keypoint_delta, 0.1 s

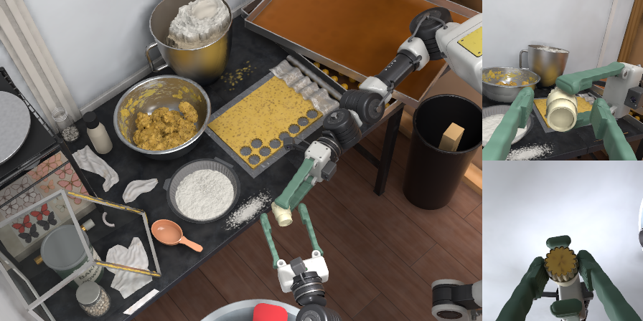R -4 1210 641, -59 0 -81, 1 100 0, 36. L -5 1207 614, -24 0 97, 97 0 24, 70. Camera 2186, -7 84 53, 100 8 0

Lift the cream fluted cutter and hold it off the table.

R500500500500504500500494500 L499500502499501500499501500
